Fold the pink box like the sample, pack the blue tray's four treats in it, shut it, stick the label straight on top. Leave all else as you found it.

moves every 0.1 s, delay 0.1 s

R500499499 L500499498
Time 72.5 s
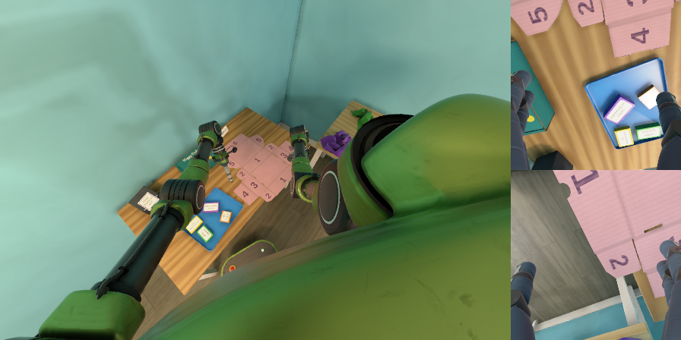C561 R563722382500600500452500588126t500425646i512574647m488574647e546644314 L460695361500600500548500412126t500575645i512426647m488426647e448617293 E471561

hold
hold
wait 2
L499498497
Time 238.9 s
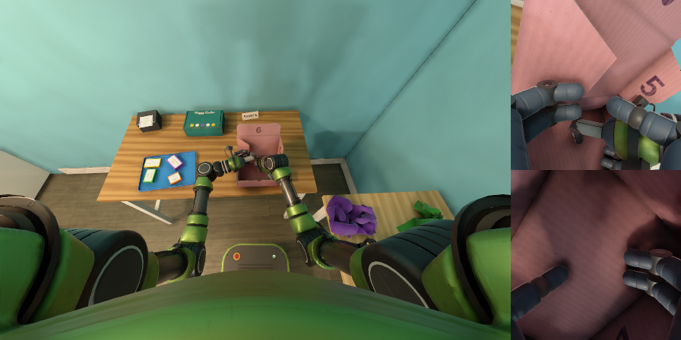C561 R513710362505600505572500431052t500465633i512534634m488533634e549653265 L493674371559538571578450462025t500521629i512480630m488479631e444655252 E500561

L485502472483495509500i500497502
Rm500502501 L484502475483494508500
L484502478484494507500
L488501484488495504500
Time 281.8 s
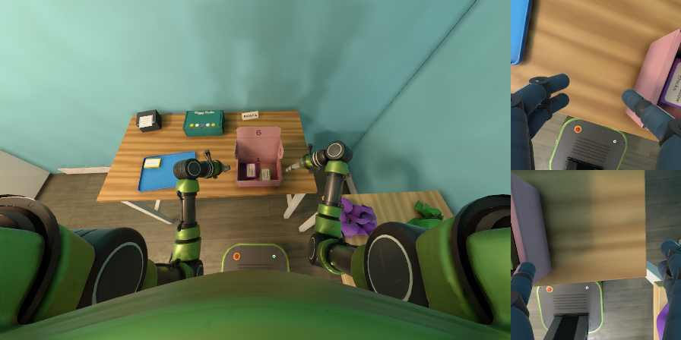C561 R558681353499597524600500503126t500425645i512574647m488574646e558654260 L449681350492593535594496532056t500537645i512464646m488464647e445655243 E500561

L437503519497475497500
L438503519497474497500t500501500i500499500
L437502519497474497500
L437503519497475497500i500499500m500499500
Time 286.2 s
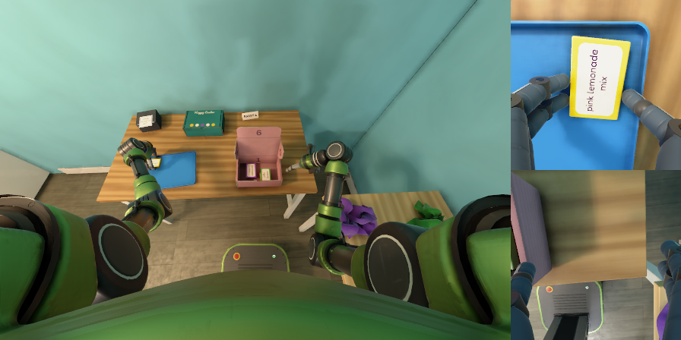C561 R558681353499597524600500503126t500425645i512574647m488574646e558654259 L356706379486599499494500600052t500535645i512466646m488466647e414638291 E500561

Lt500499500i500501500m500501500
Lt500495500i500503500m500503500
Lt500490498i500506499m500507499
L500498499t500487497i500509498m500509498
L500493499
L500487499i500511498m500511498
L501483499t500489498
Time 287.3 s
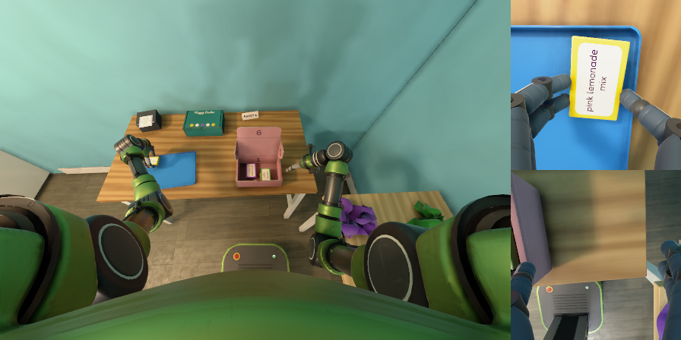C561 R558681353499597524600500503126t500425645i512574647m488574646e558654259 L356700379486599499494500600050t500533645i512467646m488467646e414638290 E500561

hold
hold
hold
L513485495500506500500
L526472490500512500500
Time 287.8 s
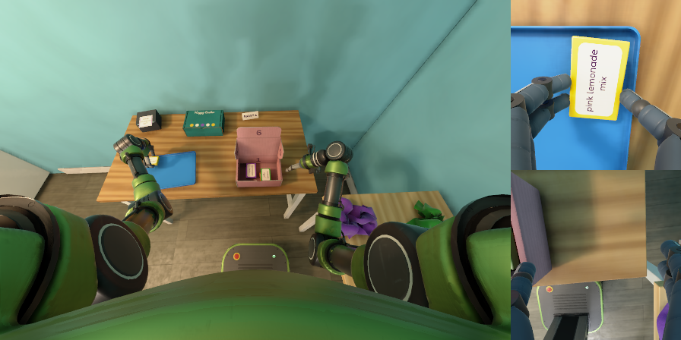C561 R558681353499597524600500503126t500425645i512574647m488574646e558654259 L357699378486599499495500600050t500533645i512467646m488467646e415639290 E500561

L538464486500517500500
L544464484500520500500
L548472482500522499500
L550481482500524499500
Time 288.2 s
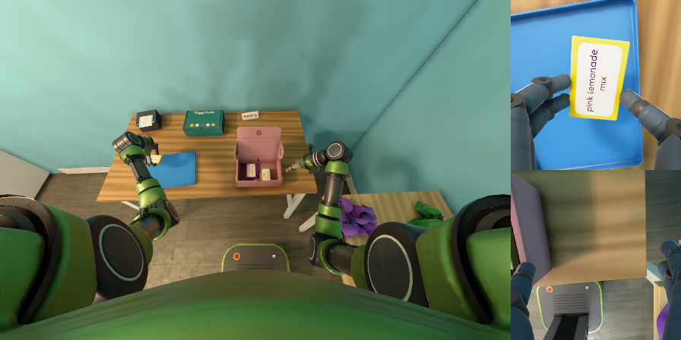C561 R558681353499597524600500503126t500425645i512574647m488574646e558654259 L369688374486599502515500599050t500533645i512467646m488467646e421644283 E500561

L552489481500525499500
L553492481500525500500
L553494481500525500500
L554495481500525500500
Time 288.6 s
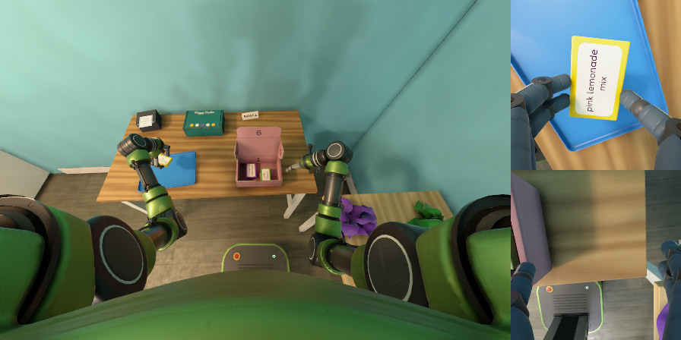C561 R558681353499597524600500503126t500425645i512574647m488574646e558654259 L386685369487599506541500591049t500533645i512467646m488467646e428649276 E500561

L553495480499525499500
L554495480499525499500
L553495481500525500500
L553495481500525500500
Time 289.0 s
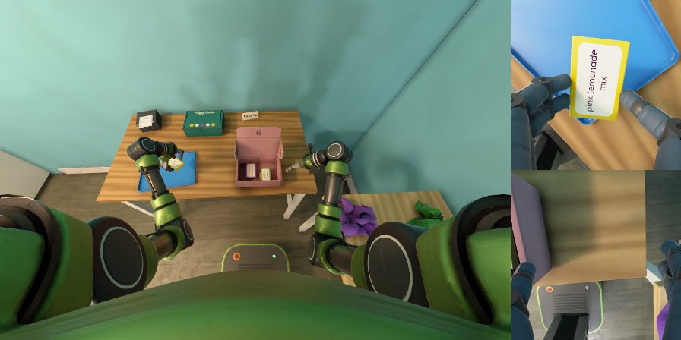C561 R558681353499597524600500503126t500425645i512574647m488574646e558654260 L403684363489599509564500577049t500533645i512467646m488467646e433652269 E500561

L553495481500525500500
L553496481500525499500
L553496481500525499500
L553495481500525499500
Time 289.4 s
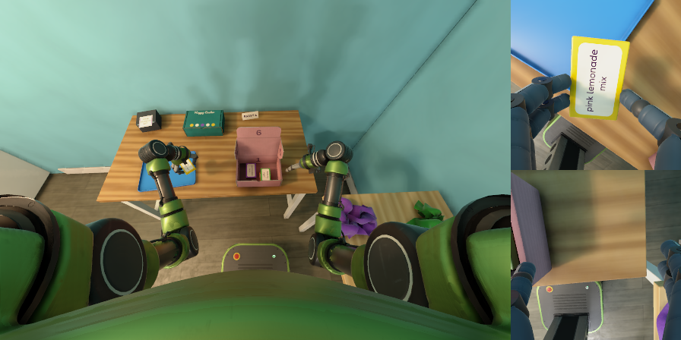C561 R558681353499597524600500503126t500425645i512574647m488574646e558654260 L419683357492599512583500556049t500533645i512467646m488467646e438653263 E500561

L553495481500525499500
L552495481500525500500
L552496480499525500500
L553495481499525500500
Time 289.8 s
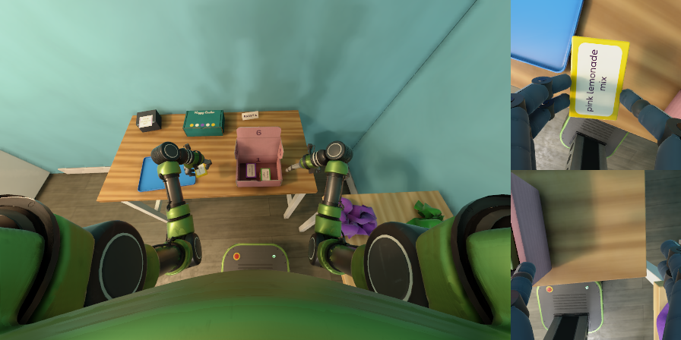C561 R558681353499597524600500503126t500425645i512574647m488574646e558654260 L436682351495599514595500532049t500533645i512467646m488467646e441654259 E500561

L555496481500525499500
L557496482500523499500
L561497487500518499500
L566497491
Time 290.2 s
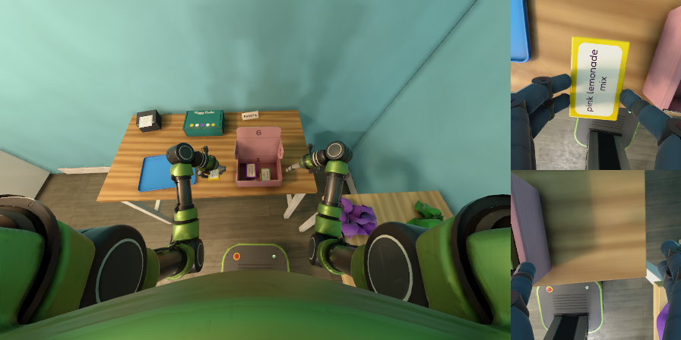C561 R558681353499597524600500503126t500425645i512574647m488574646e558654260 L454681346499599514600500507049t500533645i512467646m488467646e443655256 E500561

L569498496500506499500
L571499498
L571500500
L569500502
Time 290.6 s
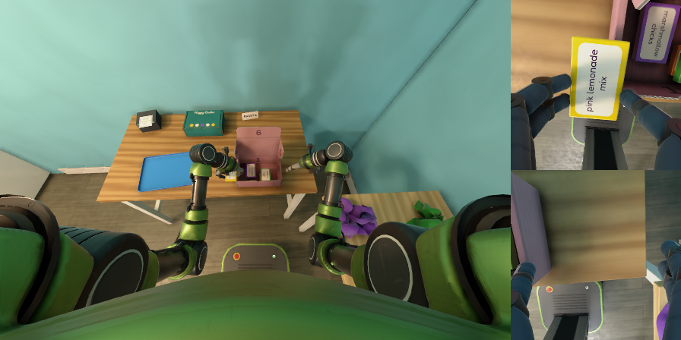C561 R558681353499597524600500503126t500425645i512574647m488574646e558654260 L476680346499599514600500502049t500533645i512467646m488467646e446654257 E500561

L560500514
L547502528
L529511537
L514522539
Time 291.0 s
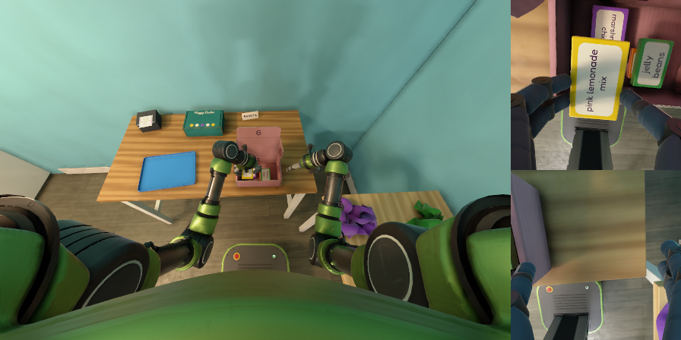C561 R558681353499597524600500503126t500425645i512574647m488574646e557654260 L492682352500599514600500502049t500533645i512467646m488467646e450653266 E500561

L504533528
L500538515
L499535505
L499527501
